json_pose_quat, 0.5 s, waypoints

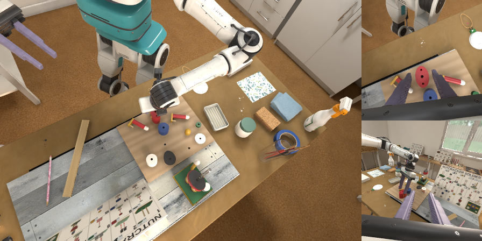R 427 44 337, 6 91 -40, 100 -6 0, 40. L 304 330 99, -24 -24 -94, -70 72 -1, 60. Base. Camera 635 518 801, -43 -9 -90, -43 90 11
{"right": {"position": [0.427, 0.044, 0.337], "rotation": [0.376, -0.611, -0.572, -0.397], "gripper": 0.040}, "left": {"position": [0.304, 0.330, 0.099], "rotation": [0.161, 0.370, -0.913, 0.068], "gripper": 0.060}, "base": [0.000, 0.000, 0.000]}

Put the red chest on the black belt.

{"right": {"position": [0.427, 0.044, 0.336]}, "left": {"position": [0.304, 0.331, 0.064], "rotation": [0.163, 0.370, -0.913, 0.063], "gripper": 0.020}}
